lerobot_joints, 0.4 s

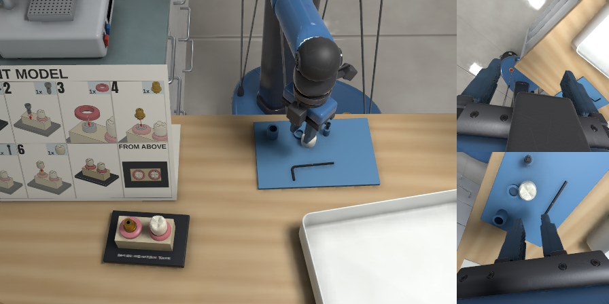R joints 27 -8 119 -1 -110 53, 342 -353 101, 0 -1 -100, 99 17 0, 26. L joints -21 48 66 0 -114 21, 638 -2 267, 0 0 -100, 0 -100 0, 94. Torso joints 808. Base. Camera 758 -809 1039, -42 28 -86, 56 83 -1
{"right_j1.pos": 27.3, "right_j2.pos": -8.3, "right_j3.pos": 118.7, "right_j4.pos": -0.5, "right_j5.pos": -110.3, "right_j6.pos": 52.8, "right_grip.pos": 28, "left_j1.pos": -21.3, "left_j2.pos": 47.8, "left_j3.pos": 66.1, "left_j4.pos": -0.1, "left_j5.pos": -113.9, "left_j6.pos": 21.3, "left_grip.pos": 100, "t1.pos": 808.2, "forward.pos": 0.0, "left.pos": 0.0, "turn_left.pos": 0.0}

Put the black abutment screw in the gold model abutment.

{"right_j1.pos": 14.5, "right_j2.pos": -13.4, "right_j3.pos": 121.4, "right_j4.pos": 0.0, "right_j5.pos": -108.0, "right_j6.pos": 53.4, "right_grip.pos": 28, "left_j1.pos": -21.3, "left_j2.pos": 47.8, "left_j3.pos": 66.0, "left_j4.pos": -0.1, "left_j5.pos": -113.8, "left_j6.pos": 21.3, "left_grip.pos": 100, "t1.pos": 808.2, "forward.pos": 0.0, "left.pos": 0.0, "turn_left.pos": 0.0}
